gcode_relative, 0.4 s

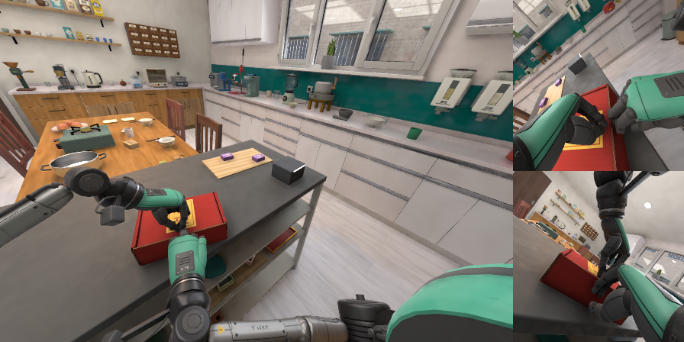R 452 -2 46, 64 -4 -77, 76 -7 64, 14, tips 15 32 125, 23 61 125, 7 61 125, -10 40 66, -22 39 60. L 500 1 84, -4 -9 -100, -29 96 -7, 0, tips 16 -44 123, 24 -50 125, 7 -48 123, -10 -43 56, -22 -42 51. Base. Head -25 25. Camera 142 -39 462, 76 -38 -53, -42 -91 6

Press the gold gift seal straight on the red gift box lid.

T1 G91 G1 X0.0 Y0.0 Z0.0 A0.0 B0.0 C0.0 S15.9
T2 G91 G1 X1.9 Y-0.6 Z6.4
T2 M100 (thumb) -1.0 16.9 4.5
T2 M100 (index) 2.6 -14.0 3.7
T2 M100 (middle) 1.1 -13.5 2.3
T2 M100 (ring) 0.1 2.3 3.0
T2 M100 (little) 0.5 1.0 2.7
